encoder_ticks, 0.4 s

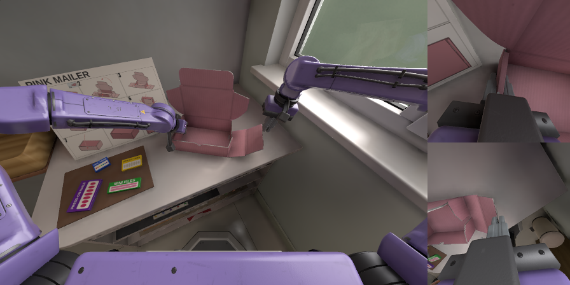R joints 145 39 39 102 -25 -80 70, 505 -202 110, 6 12 -99, -17 -98 -13, 4. L joints 135 31 37 112 -86 -44 82, 571 145 25, 54 -9 -83, -17 -99 0, 14. Torso joints 589. Base. Head 0 52. Camera 123 -2 499, 62 0 -78, 0 -100 0
3697,2492,2487,3210,1759,1133,2849,4,3585,2401,2465,3326,1067,1552,2981,14,589,0,0,2048,2048,2635

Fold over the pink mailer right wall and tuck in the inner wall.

3668,2557,2446,3256,1626,1248,2815,7,3575,2398,2454,3334,1005,1569,3026,11,589,0,0,2048,2048,2635
